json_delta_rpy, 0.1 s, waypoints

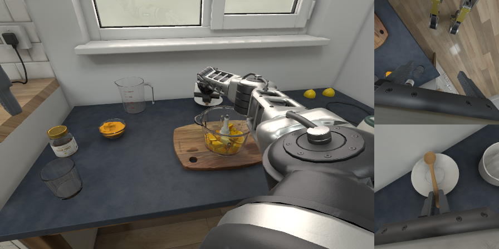R 473 -767 52, 27 -56 -78, -91 -42 -1, 11. L 340 -38 372, 0 0 -100, 0 100 0, 110. Camera 91 -71 461, 48 -66 -57, -81 -59 0

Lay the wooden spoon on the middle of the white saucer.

{"right": {"position": {"x": 1.8, "y": -6.1, "z": -13.0}, "rotation": {"roll": 0.0, "pitch": 0.0, "yaw": 0.5}, "grip": 0.00}, "left": {"position": {"x": 0.1, "y": 0.1, "z": -0.1}}}
